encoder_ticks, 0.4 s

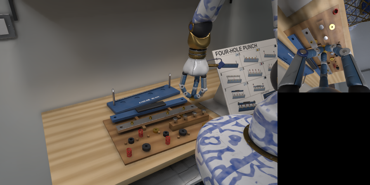R joints -3 17 -9 132 5 31 -135, 393 -27 132, 1 0 -100, -57 82 -1, 9, tips 0 -9 144, 13 4 145, -12 7 145. Torso joints 569. Base. Camera -121 462 488, 80 -40 -44, -46 -89 -4
2012,2240,1948,3549,2109,2398,515,9,0,-9,144,13,4,145,-12,7,145,569,0,0,2048

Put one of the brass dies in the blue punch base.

2046,2340,1957,3306,2108,2544,509,6,0,7,134,-12,-7,127,12,-6,127,569,0,0,2048
